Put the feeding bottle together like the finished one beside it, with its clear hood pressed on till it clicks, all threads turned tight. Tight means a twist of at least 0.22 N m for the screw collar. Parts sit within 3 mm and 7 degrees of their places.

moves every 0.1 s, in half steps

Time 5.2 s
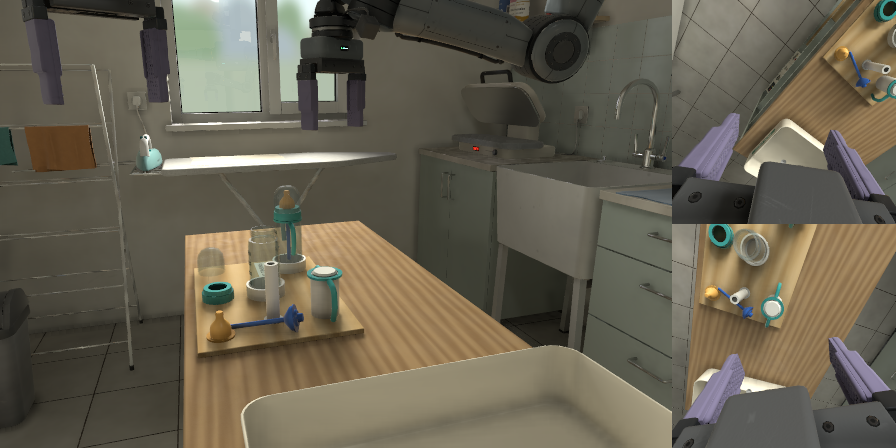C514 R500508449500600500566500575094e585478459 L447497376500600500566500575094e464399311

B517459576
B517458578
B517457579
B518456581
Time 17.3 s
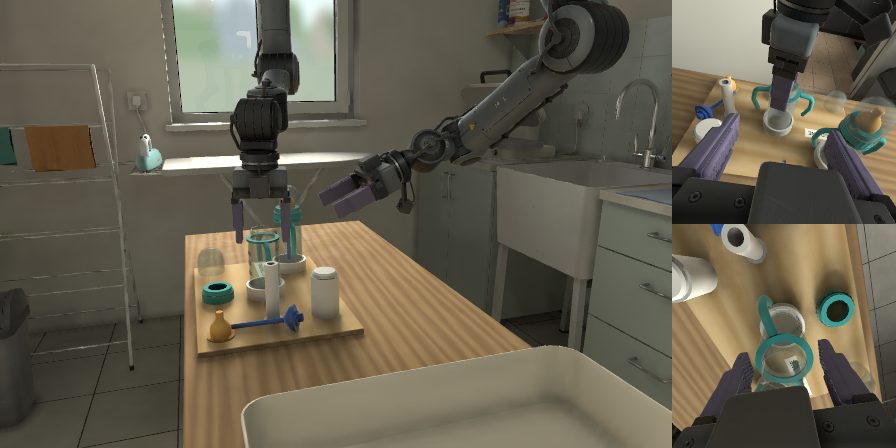C514 R467560464499600500401499488072e466483552 L497546474414543473470500595094e593476442

hold
R501490499
R501474499
R503466497500492500500
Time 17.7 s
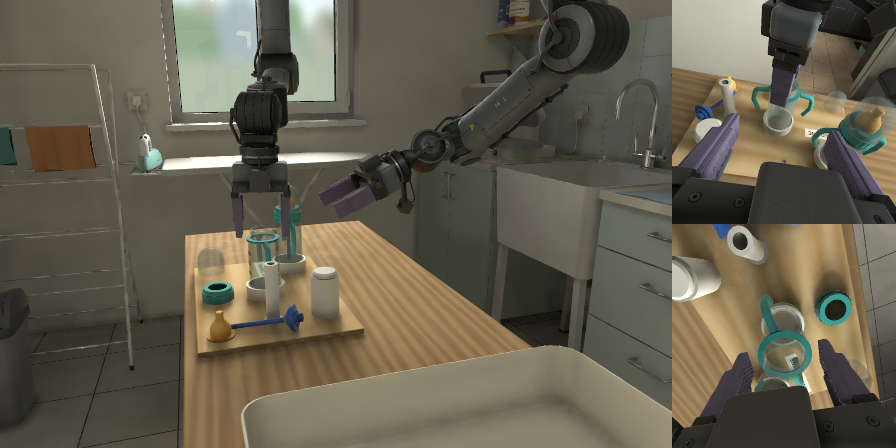C514 R468556464499600500401499488072e466483553 L497546474414543473470500595094e593476442

R508464491500480500500
R514470480501470501500
R520480469500466503500
R523488460500464503500
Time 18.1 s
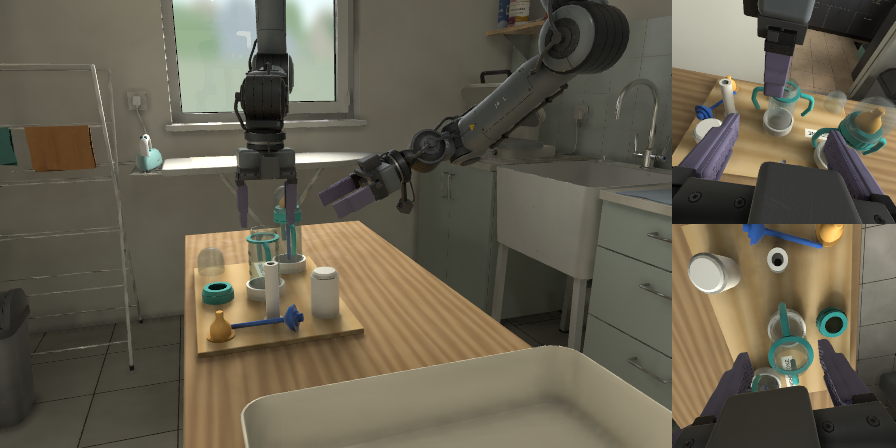C514 R471550459497600499406497465072e463483550 L497546474414543473470500595094e593476442

R528496459501464501500
R528502459501464501500
R528508459501464501500
R526510458501464501500
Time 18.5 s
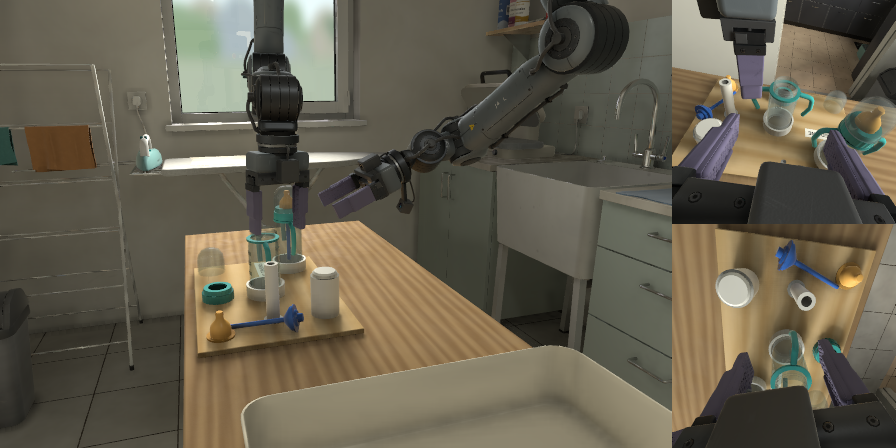C514 R477551450496600500419496441072e462485539 L497546474414543473470500595094e593476442

R526512458501464501500
R526514460501464501500
R525516462503464500500
R525518462504464502500
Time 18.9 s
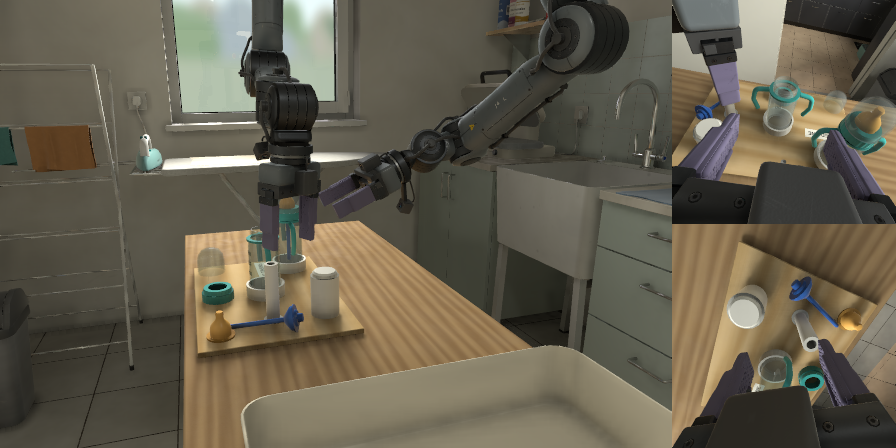C514 R483555441495600500439497421072e463484528 L497546474414543473470500595094e593476442

R525520462503464503500
R523522463501464501500
R522524464501464501500
R520528466501464501500
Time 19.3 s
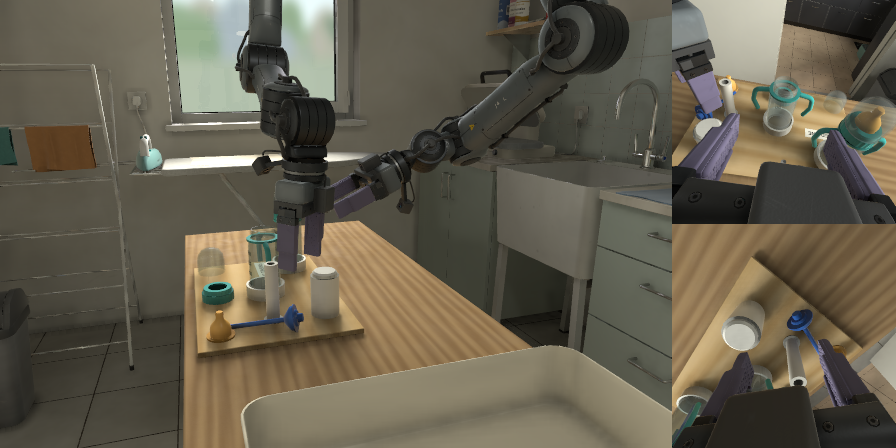C514 R488560433492600500464498407072e463482516 L497546474414543473470500595094e593476442

R519532467503464500500
R516534473503466500500
R514538477503466503500
R508538485501472501500
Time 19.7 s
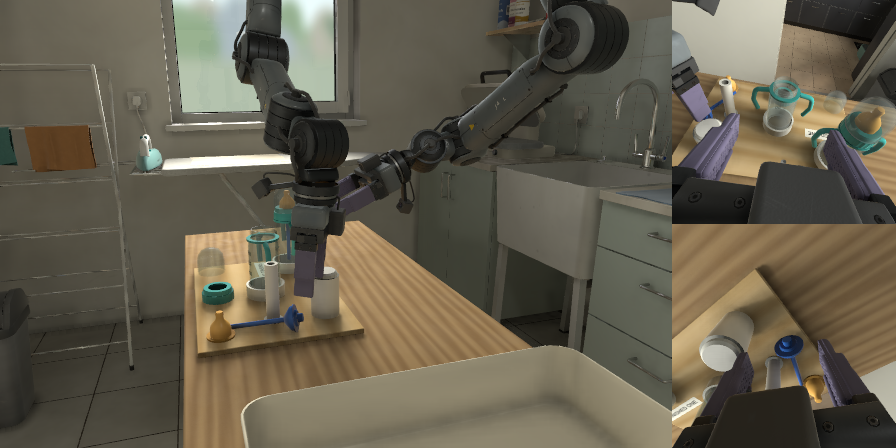C514 R491568426491600501489500401072e465479504 L497546474414543473470500595094e593476442

R499536496503482500500
R496530501500492500500
R493530504
hold
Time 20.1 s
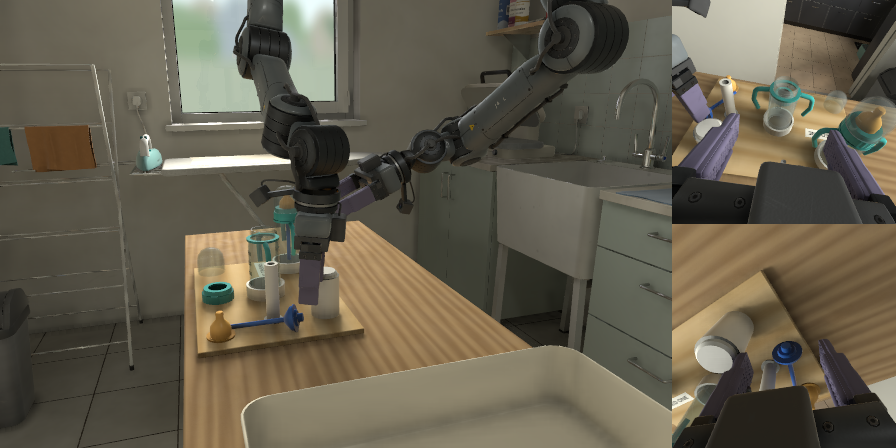C514 R492569426493600505495504400073e466476499 L497546474414543473470500595094e593476442

hold
R493526504490500504460
R493526504490500504460
R493526504490502504460
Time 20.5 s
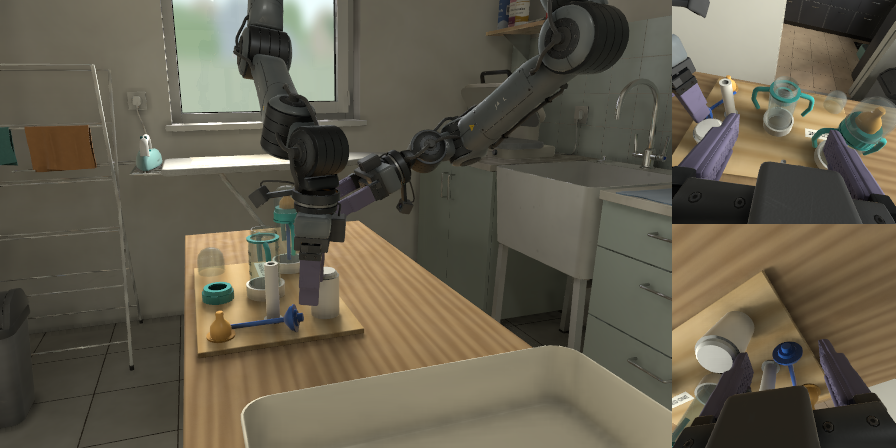C514 R492569426493600506496506400071e467476499 L497546474414543473470500595094e593476442

hold
R492526494486502505460
R492528497487502506475
R492528515491502505500
